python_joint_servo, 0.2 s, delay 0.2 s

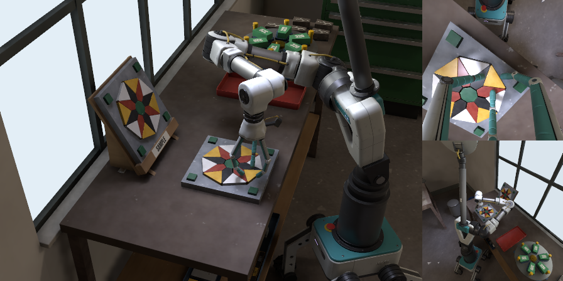R joints 121 23 -79 130 109 -95 44, 457 38 843, 0 0 -100, 43 90 0, 43, tips 0 -28 199, 24 14 200, -24 14 199. Torso joints 127. Base. Camera 854 1289 1974, -17 -77 -61, -98 22 -1
arm.servo_j([2.116, 0.409, -1.374, 2.268, 1.903, -1.655, 0.764])
arm.gripper.move(0.043)
arm.move_thumb(0.000, -0.028, 0.199)
arm.move_index(0.024, 0.014, 0.200)
arm.move_middle(-0.024, 0.014, 0.199)
torso.move(0.127)
base.move(0.000, 0.000, 0.000)

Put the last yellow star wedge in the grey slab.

arm.servo_j([2.160, 0.416, -1.324, 2.218, 1.973, -1.698, 0.730])
arm.gripper.move(0.072)
arm.move_thumb(0.000, -0.044, 0.199)
arm.move_index(0.037, 0.022, 0.199)
arm.move_middle(-0.037, 0.022, 0.199)
